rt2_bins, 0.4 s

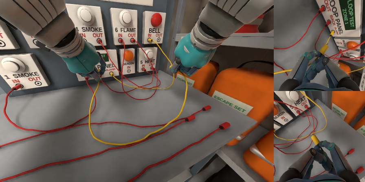R 465 -139 147, 69 -2 -72, -64 -48 -60, 0, tips 0 24 80, 8 0 124, 0 -5 97, -8 0 124. L 462 134 133, 69 -2 -73, 64 49 59, 0, tips 0 -24 80, 5 0 123, 0 5 96, -10 0 125. Base. Head 0 32. Camera 165 0 246, 85 0 -53, 0 -100 0

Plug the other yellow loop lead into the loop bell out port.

0 194 132 159 128 128 130 255 128 128 128 128 128 128 128 128 128 128 128 128 161 57 106 128 127 130 255 128 128 128 128 128 128 128 128 128 128 128 128 129 128 129 128 128
